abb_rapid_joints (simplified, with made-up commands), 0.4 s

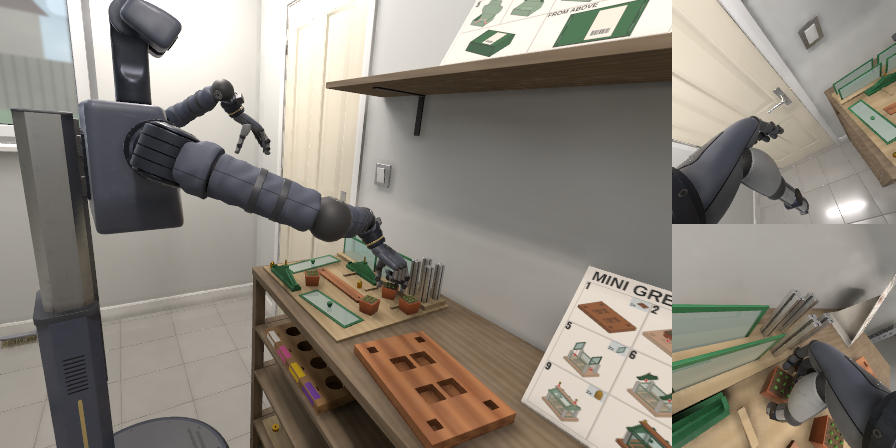R joints 68 32 -83 69 37 -86 103, 657 -301 45, 0 -1 -100, 49 -87 1, 36, tips 15 12 125, 15 82 125, 6 44 74, -10 40 66, -22 39 60. L joints 103 67 -69 125 82 -94 56, 456 259 388, 0 0 -100, -100 0 0, 96, tips 15 12 123, 21 -106 124, 4 -106 125, -13 -107 122, -28 -104 102. Torso joints 774. Base. Camera -79 -930 484, 60 75 -26, 79 -61 8
T_ROB_R: MoveAbsJ [67.6,32.3,-83.0,69.1,36.9,-85.6,103.1], v10, fine, tool0;
T_ROB_R: g_MoveTo 36.4;
T_ROB_R: Set_thumb [15.3,11.5,124.5];
T_ROB_R: Set_index [15.3,82.1,125.1];
T_ROB_R: Set_middle [6.1,43.7,74.4];
T_ROB_R: Set_ring [-9.9,40.1,66.1];
T_ROB_R: Set_little [-21.6,39.5,59.8];
T_ROB_L: MoveAbsJ [103.0,66.6,-69.2,124.8,81.6,-94.2,56.2], v10, fine, tool0;
T_ROB_L: g_MoveTo 96.0;
T_ROB_L: Set_thumb [15.1,12.0,123.1];
T_ROB_L: Set_index [21.1,-105.7,124.2];
T_ROB_L: Set_middle [4.0,-106.2,125.3];
T_ROB_L: Set_ring [-12.5,-106.9,121.5];
T_ROB_L: Set_little [-28.1,-104.4,102.2];
Set_torso [773.9];
Set_base [0.0,0.0,0.0];

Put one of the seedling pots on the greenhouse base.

T_ROB_R: MoveAbsJ [67.6,32.3,-83.0,69.1,36.8,-85.5,103.1], v10, fine, tool0;
T_ROB_R: g_MoveTo 27.8;
T_ROB_R: Set_thumb [15.3,17.5,124.5];
T_ROB_R: Set_index [15.3,77.6,125.1];
T_ROB_R: Set_middle [6.1,43.9,74.7];
T_ROB_R: Set_ring [-10.1,40.1,66.7];
T_ROB_R: Set_little [-21.2,39.7,59.9];
